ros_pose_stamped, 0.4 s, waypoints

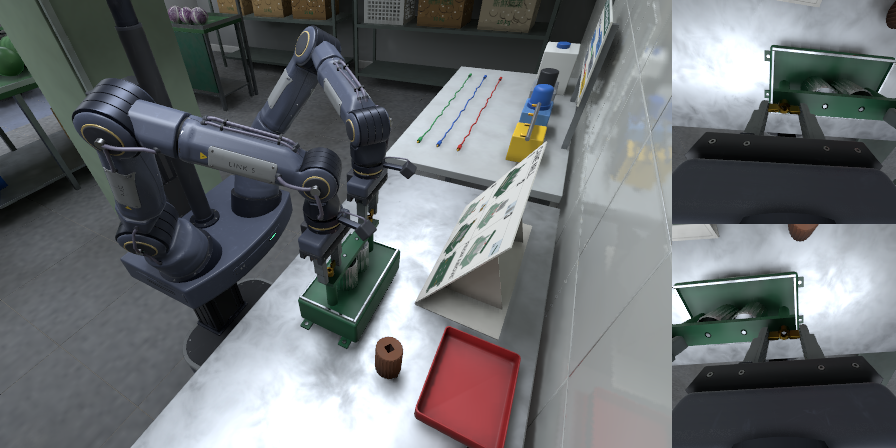R 491 -115 180, 0 0 -100, -1 -100 0, 43. L 489 69 180, 0 0 -100, -1 -100 0, 43. Base. Camera 757 -508 710, -40 64 -66, 87 48 -6
right_pose: {position: {x: 0.4905, y: -0.1146, z: 0.1802}, orientation: {x: -1.000, y: 0.005, z: -0.001, w: 0.000}}
right_gripper: {position: 0.0429}
left_pose: {position: {x: 0.4893, y: 0.0694, z: 0.1798}, orientation: {x: 1.000, y: -0.007, z: -0.001, w: 0.000}}
left_gripper: {position: 0.0429}
base: {forward: 0.0000, left: 0.0000, turn_left: 0.000}

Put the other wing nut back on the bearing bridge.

right_pose: {position: {x: 0.4908, y: -0.1141, z: 0.1795}, orientation: {x: -1.000, y: 0.005, z: -0.002, w: 0.000}}
right_gripper: {position: 0.0559}
left_pose: {position: {x: 0.4889, y: 0.0693, z: 0.1791}, orientation: {x: 1.000, y: -0.007, z: -0.001, w: -0.001}}
left_gripper: {position: 0.0559}
base: {forward: 0.0001, left: 0.0001, turn_left: 0.000}
